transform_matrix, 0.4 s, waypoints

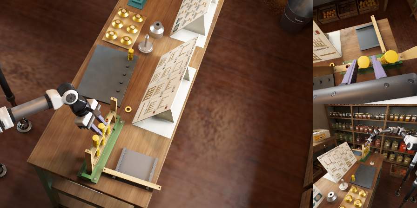R 787 -72 1010, 57 -1 -82, -1 -100 1, 35. Base. Camera 1050 -661 2404, -6 49 -87, 94 32 12
matrix: 0.820 -0.007 0.572 0.787 -0.002 -1.000 -0.009 -0.072 0.572 0.007 -0.820 1.010; gripper: 0.035
base: 0.000 0.000 0.000

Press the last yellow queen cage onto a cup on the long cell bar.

matrix: 0.820 -0.007 0.572 0.740 -0.002 -1.000 -0.010 -0.059 0.572 0.007 -0.820 1.041
